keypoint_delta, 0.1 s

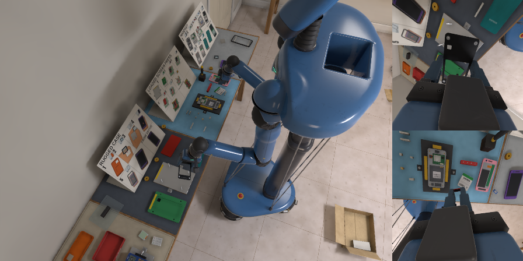R 105 1339 1189, -26 94 20, 9 -18 98, 15. L -107 1320 606, -36 93 1, 93 36 -4, 67. Base. Camera 1518, -3 85 52, 100 4 0

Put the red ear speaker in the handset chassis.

R471521498504500499507505487 L500500499491497501508504501 B500500500
